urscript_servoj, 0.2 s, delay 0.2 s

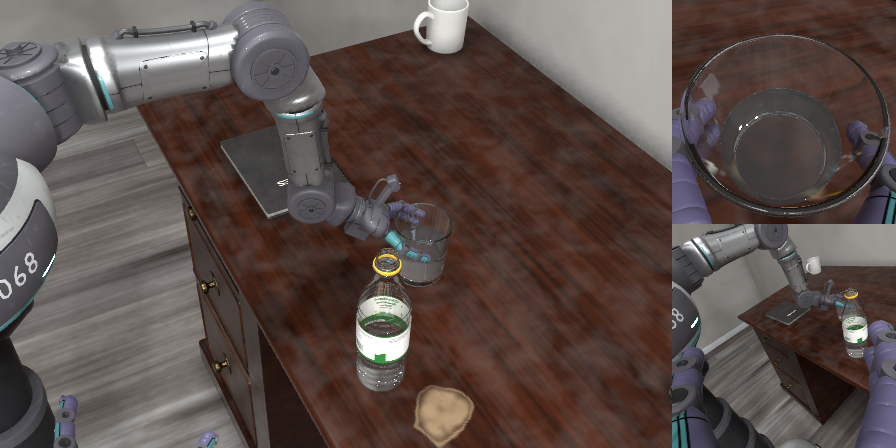R joints 139 51 21 106 30 -68 -18, 296 -118 361, -15 98 -12, 97 12 -23, 83, tips 0 -50 96, 8 49 97, -8 49 97. L joints 98 38 -5 90 -18 53 92, 384 422 81, 80 32 -51, 37 -93 -1, 70, tips 0 40 97, 8 -41 97, -8 -40 97. Torso joints 363. Camera 518 -360 829, -23 70 -68, 95 31 0
servoj([2.4328, 0.8875, 0.3594, 1.8580, 0.5155, -1.1826, -0.3105]) # right
rq_move(0) # right
set_thumb([0.000, -0.050, 0.096]) # right
set_index([0.008, 0.049, 0.097]) # right
set_middle([-0.008, 0.049, 0.097]) # right
servoj([1.7162, 0.6687, -0.0951, 1.5747, -0.3201, 0.9314, 1.6066]) # left
rq_move(41) # left
set_thumb([0.000, 0.040, 0.097]) # left
set_index([0.008, -0.041, 0.097]) # left
set_middle([-0.008, -0.040, 0.097]) # left
set_torso([0.363])

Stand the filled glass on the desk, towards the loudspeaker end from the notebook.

servoj([2.4333, 0.8882, 0.3589, 1.8590, 0.5149, -1.1823, -0.3110]) # right
servoj([1.8320, 0.7006, -0.1763, 1.8492, -0.1481, 1.1217, 1.5565]) # left
rq_move(87) # left
set_thumb([0.000, 0.007, 0.092]) # left
set_index([0.008, -0.013, 0.097]) # left
set_middle([-0.008, -0.011, 0.094]) # left
